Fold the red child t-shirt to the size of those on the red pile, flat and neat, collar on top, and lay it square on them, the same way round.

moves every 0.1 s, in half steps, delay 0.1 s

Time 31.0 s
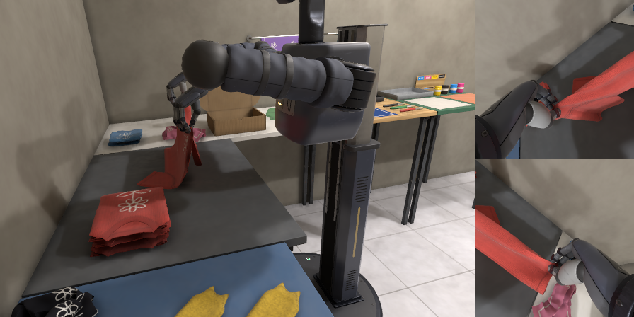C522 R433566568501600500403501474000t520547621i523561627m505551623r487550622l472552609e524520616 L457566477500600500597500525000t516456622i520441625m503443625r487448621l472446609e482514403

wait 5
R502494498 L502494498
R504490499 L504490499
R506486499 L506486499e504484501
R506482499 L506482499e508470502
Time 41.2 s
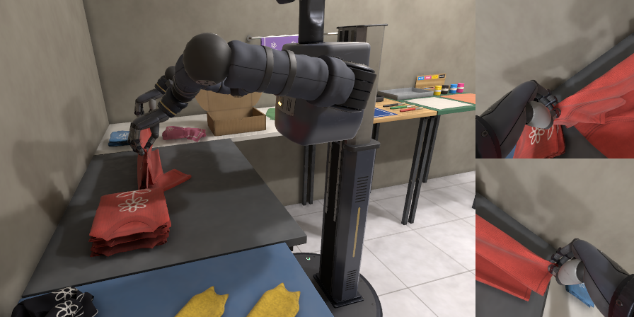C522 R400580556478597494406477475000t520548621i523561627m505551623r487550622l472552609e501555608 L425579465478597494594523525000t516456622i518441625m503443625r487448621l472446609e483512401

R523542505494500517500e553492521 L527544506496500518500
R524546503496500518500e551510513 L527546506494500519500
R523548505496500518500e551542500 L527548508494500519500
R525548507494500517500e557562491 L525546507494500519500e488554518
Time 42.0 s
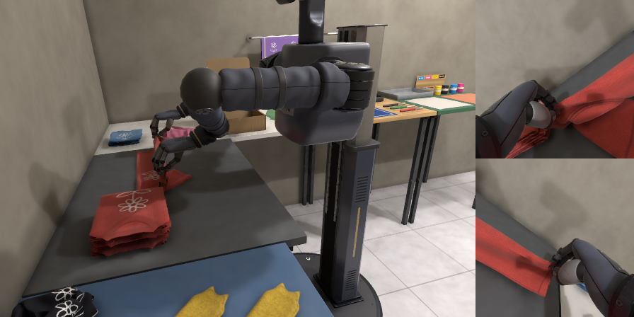C522 R410598558453587487415452477000t519548621i520561627m504551623r487550622l472552609e525570608 L436598468453587487584549522000t515456622i517441625m503443625r487448621l472446609e478530409

R527530508 L531528508e501550506
R527524506 L529522506e501534506
R525518505 L527518506
R525514505 L527516506
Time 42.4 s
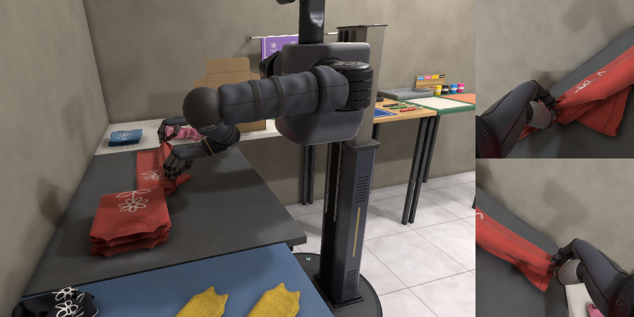C522 R416604560452587486416450478000t519548621i520561627m504551623r487550622l472552609e532572606 L443604470452587487584550522000t515456622i517441625m503443625r487448621l472446609e478538411

R523512507 L525512505e502522502
R520510504 L522508504e504528501
R516506503 L518506504e504526501
R516504503 L516506503e502518500
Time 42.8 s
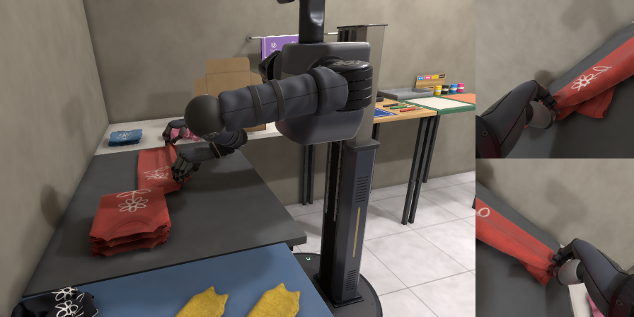C522 R421607561452587487416450478000t519548621i520561627m504551623r487550622l472552609e537572606 L448606471452587487584550522000t515456622i517441625m503443625r487448621l472446609e479544411

R514504503 L514506503e502514500
R511504504 L512504502e502512500
R510502502 L510502502e503514496
R508502502 L508502502e502512498
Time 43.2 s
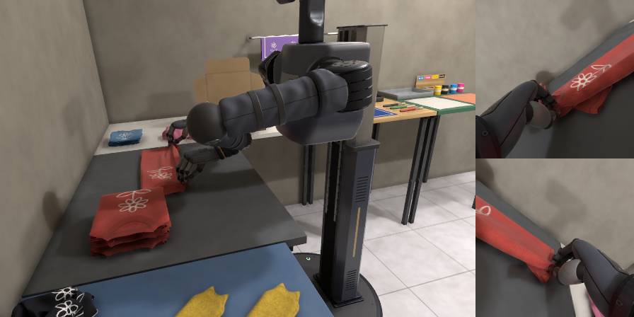C522 R423607562452587487416450478000t519548621i520561627m504551623r487550622l472552609e540572606 L451607472452587487584550522000t515456622i517441625m503443625r487448621l472446609e479547411

Le502508498
hold
hold
hold
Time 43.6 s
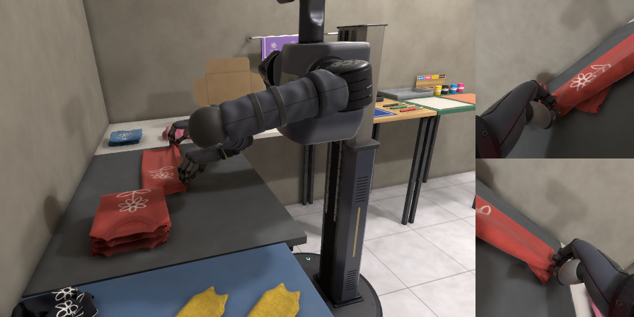C522 R424608562452587487416450478000t519548621i520561627m504551623r487550622l472552609e540572606 L452608472452587487584550522000t515456622i517441625m503443625r487448621l472446609e480548411

R500498498 L500498500
R502496498 L502498500
R506496501 L504496501
R508496502 L506496501
R508494502 L508496502
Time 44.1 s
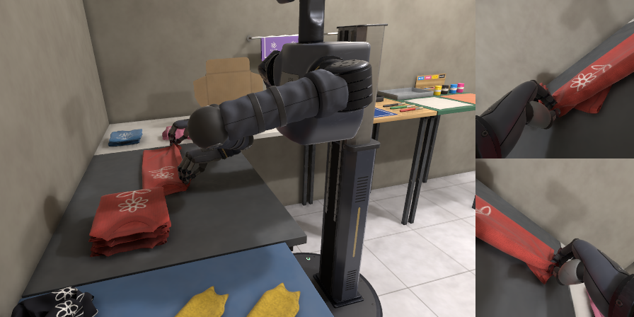C522 R425607562452587487416450478000t519548621i520561627m504551623r487550622l472552609e541571606 L452607472452587487584550522000t515456622i517441625m503443625r487448621l472446609e480548411

R510494502 L510496502
R514496503 L511496504
R516496503 L513498505e504518501
R516498503 L516500503e505522497
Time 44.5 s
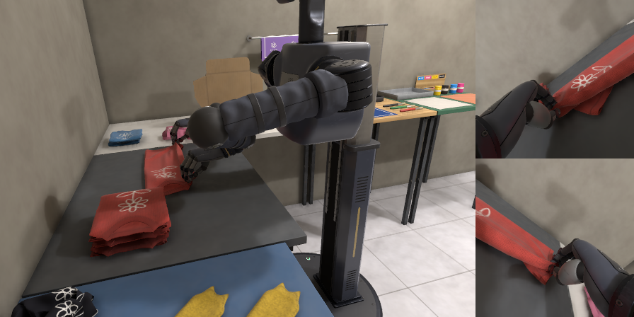C522 R428606563452587486416450478000t519548621i520561627m504551623r487550622l472552609e544570607 L455606473452587487584550522000t515456622i517441625m503443625r487448621l472446609e480550412

R514500503 L514500501e504518499
R514502503 L512500502e504514503
R514502503 L510502502
R509500504 L508502502
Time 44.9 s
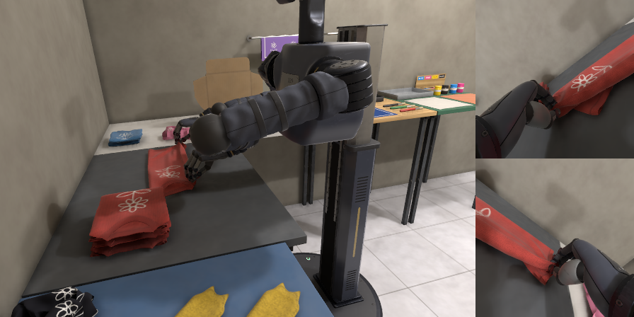C522 R431606563452587487416450478000t519548621i520561627m504551623r487550622l472552609e548569606 L457607473452587487584550522000t515456622i517441625m503443625r487448621l472446609e481553412

R508502502 L508502502
R506502501 L506502501e498498508
R504502501 L504502501e496490509
hold
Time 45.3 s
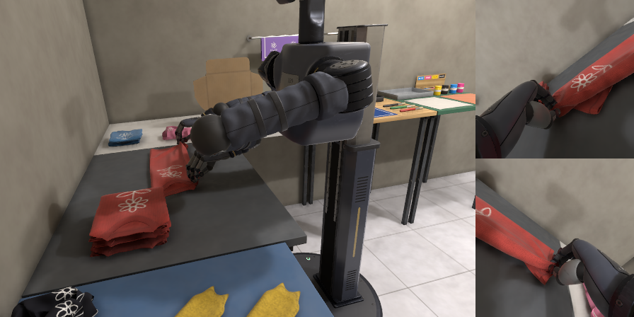C522 R432607564452587487416450478000t519548621i520561627m504551623r487550622l472552609e549568606 L459607474452587487584550522000t515456622i517441625m503443625r487448621l472446609e480552413

hold
hold
R500500500502502502500
hold
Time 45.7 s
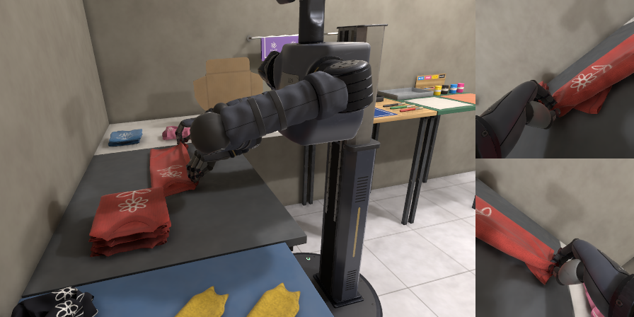C522 R432607564451586487416450478000t519548621i520561627m504551623r487550622l472552609e549569606 L459607474452587487584550522000t515456622i517441625m503443625r487448621l472446609e480552413

R498498500500500500500 L498498500
R494494499 L494494499e504506493
R490492498 L491492496e505510487
R489492496 L489492496e505508487
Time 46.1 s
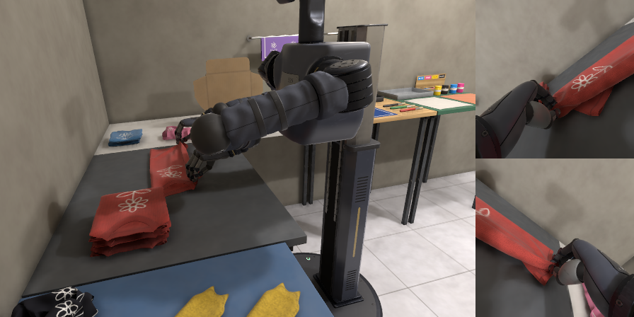C522 R431606564451586487416450478000t519548621i520561627m504551623r487550622l472552609e548569606 L457606473452587487584550522000t515456622i517441625m503443625r487448621l472446609e481553412

R487490495 L485488495e503502484
R484486497 L481486494e500492488
R480484496500500502500 L478482496
R477480495499500504500 L475478493
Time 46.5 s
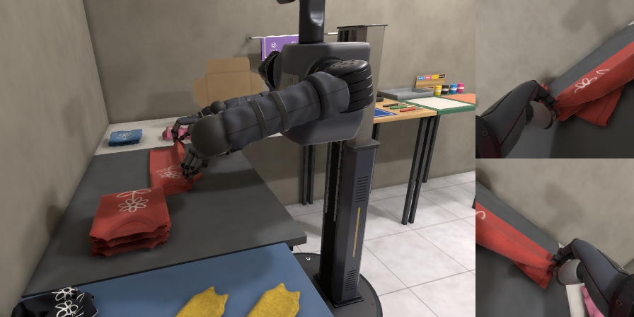C522 R427603563451586487417449478000t519548621i520561627m504551623r487550622l472552609e544570607 L453603472452587487584550522000t515456622i517441625m503443625r487448621l472446609e481551409

R475476493499500506500 L471474492
R473470492498500508500 L469470492
R471466492498500510500 L467464491
R469462492498500510500 L465460491502500498500e499468484
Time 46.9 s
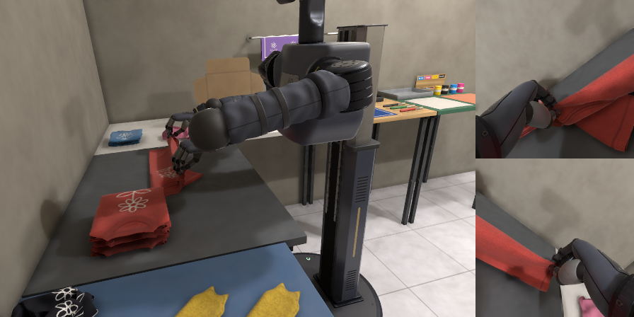C522 R421597561446583486420445479000t519548621i520561627m504551623r487550622l472552609e539571607 L447596471452587487584550522000t515456622i517441625m503443625r487448621l472446609e481546405

R469458492498500510500 L464456488e499462484
R467456491498500512500 L462454488
R465456491498500512500 L461452490
R465456491496500511500 L459452489
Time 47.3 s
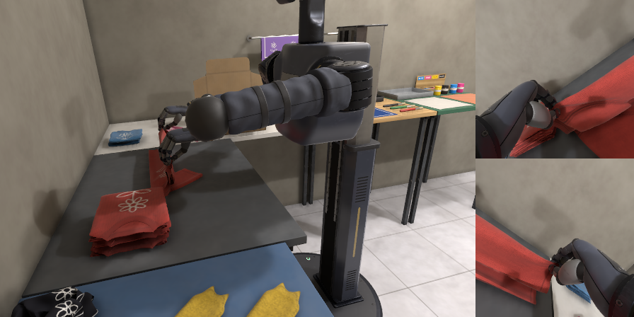C522 R413587559440578484424438480000t519548621i520561627m504551623r487550622l472552609e532573606 L438586468453587488584549522000t515456622i517441625m503443625r487448621l472446609e481539401

R465458491496500509500 L460454488500498500500
R465460491498502510500 L460458488e502470490
R465462491498502510500 L461462490500500498500e502468490
R467468491498500510500 L463466490
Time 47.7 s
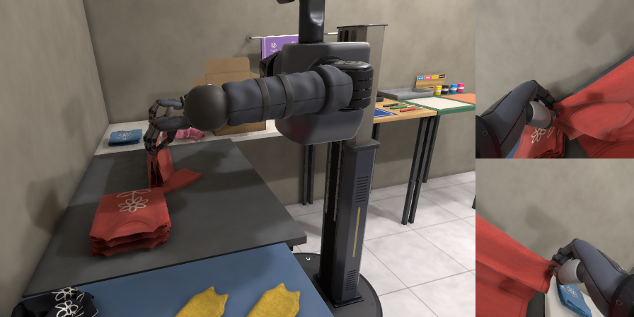C522 R405578557434573483429432482000t519548621i520561627m504551623r487550622l472552609e524574605 L429577466454588487585548523000t515456622i517441625m503443625r487448621l472446609e481532398

R471472492498500510500 L465470491
R473476492498500508500 L469476492
R477480493499500506500t502530481 L473478492
R478484496499500506500 L477482493
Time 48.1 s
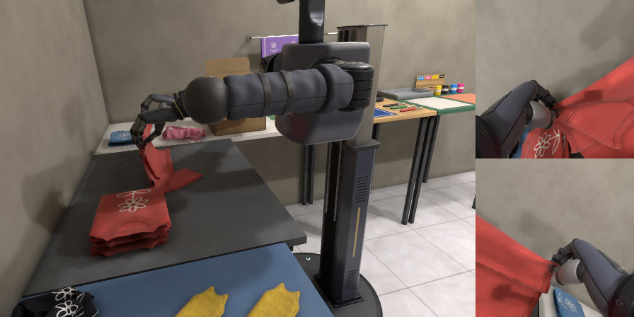C522 R399572555430569482433428482000t519548621i520561627m504551623r487550622l472552609e518575604 L422571464454588487585548523000t515456622i517441625m503443625r487448621l472446609e482529397

R483486494 L481486494
R487490495499500504500 L485490495
R488492498 L487492495
R490492498500500502500 L488492498
